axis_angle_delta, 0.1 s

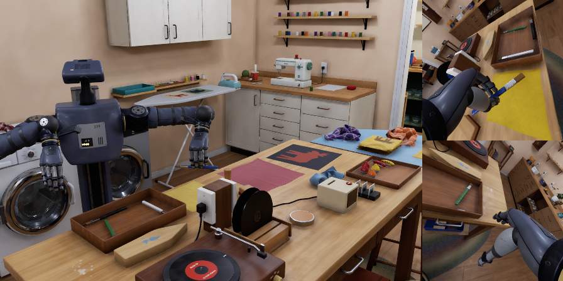R 485 -153 152, 0 0 -100, 100 0 0, 96, tips 15 -12 123, 21 106 124, 4 106 125, -13 107 122, -28 104 102. L 473 384 136, 0 0 -100, -84 54 -1, 10, tips 15 -33 124, 20 -59 126, 4 -58 125, -13 -56 122, -28 -55 110. Base. Camera 1966 -92 734, -90 33 -30, 35 94 -2

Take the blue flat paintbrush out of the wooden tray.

right position: 0.0 0.0 0.0
left position: -2.0 4.5 0.1; rotation: 0.01 0.06 1.00 6.0; gripper: 0.0; thumb: 0.0 -1.1 -0.3; index: 0.0 0.7 -0.2; middle: 0.0 0.3 -0.2; ring: 0.0 0.1 0.0; little: 0.0 0.0 0.0
